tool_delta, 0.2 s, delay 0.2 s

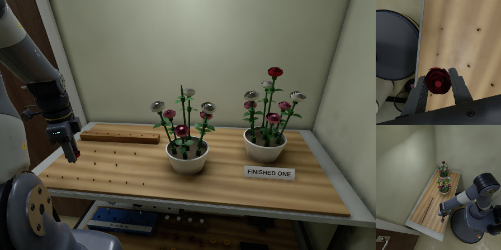R -365 365 510, 0 100 0, -30 0 96, 34. Base. Camera 477, -2 48 88, 100 4 0

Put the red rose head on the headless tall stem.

R435491426501500480498 B500500500
